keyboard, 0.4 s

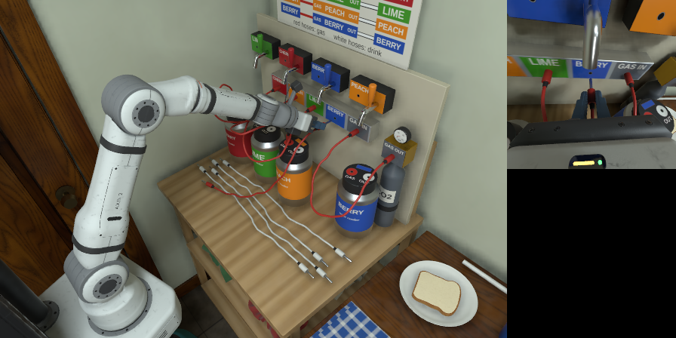R 139 670 913, 73 57 39, 58 -20 -79, 14. Base. Camera 966, -6 67 74, 100 9 0

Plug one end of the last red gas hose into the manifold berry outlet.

> d11 f1 w7 q1 x14
